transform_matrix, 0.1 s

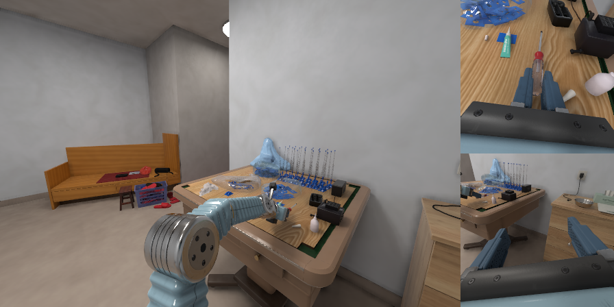R 316 -256 170, 90 44 -7, 44 -86 26, 94. L 663 374 40, 88 4 -47, 4 -100 0, 18. Camera 37 66 420, 69 70 -18, 71 -70 0
right matrix: -0.055 0.439 0.897 0.316 0.268 -0.858 0.437 -0.256 0.962 0.265 -0.070 0.170; gripper: 0.094
left matrix: 0.472 0.040 0.881 0.663 0.015 -0.999 0.037 0.374 0.881 -0.004 -0.472 0.040; gripper: 0.018

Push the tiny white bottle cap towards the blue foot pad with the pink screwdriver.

right matrix: -0.056 0.439 0.897 0.316 0.268 -0.859 0.437 -0.256 0.962 0.265 -0.069 0.170
left matrix: 0.462 0.005 0.887 0.664 -0.001 -1.000 0.006 0.370 0.887 -0.004 -0.462 0.025; gripper: 0.000
